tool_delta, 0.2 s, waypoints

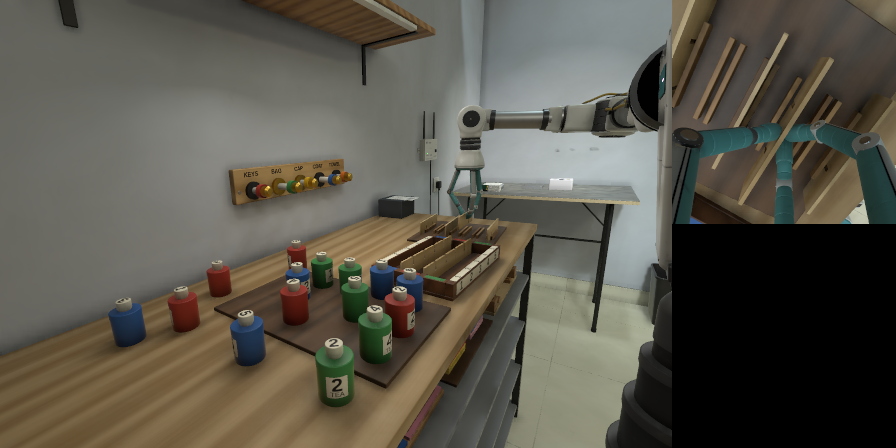R 405 235 1029, 0 100 0, 82 0 -57, 0, tips 0 -9 198, 3 3 199, -4 3 199. Base. Camera 303, -1 23 97, 100 5 0

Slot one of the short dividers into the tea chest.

R500501493500500500529t500521491i473484485m525485485
